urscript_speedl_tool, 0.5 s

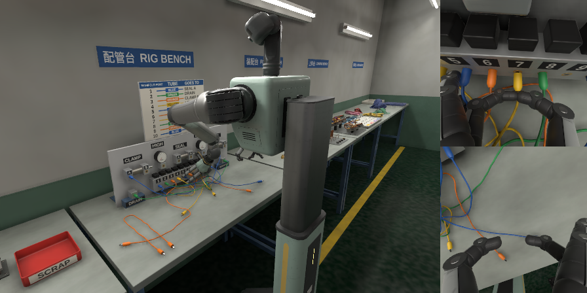R 142 497 1333, -9 98 18, 89 0 45, 36, tips 0 -28 129, 23 102 130, 0 26 131, -23 103 129. L -152 592 1335, -47 76 45, 71 2 71, 0, tips 0 12 127, 23 -91 138, 0 0 128, -23 -91 138. Base. Camera 637, -1 29 96, 100 2 0

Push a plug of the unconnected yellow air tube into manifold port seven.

speedl(in_tool([0.000, 0.000, 0.000, 0.00, 0.00, 0.00]), a=5) # right
rq_move(180) # right
set_thumb([0.000, 0.000, 0.000]) # right
set_index([0.000, 0.000, 0.000]) # right
set_middle([0.000, 0.000, 0.000]) # right
set_ring([0.000, 0.000, 0.000]) # right
speedl(in_tool([0.008, -0.001, 0.007, 0.00, 0.00, 0.00]), a=5) # left
rq_move(255) # left
set_thumb([0.000, -0.003, -0.002]) # left
set_index([0.000, 0.009, 0.005]) # left
set_middle([0.000, 0.000, 0.000]) # left
set_ring([0.000, 0.011, 0.006]) # left
set_base([0.000, 0.000, 0.000])
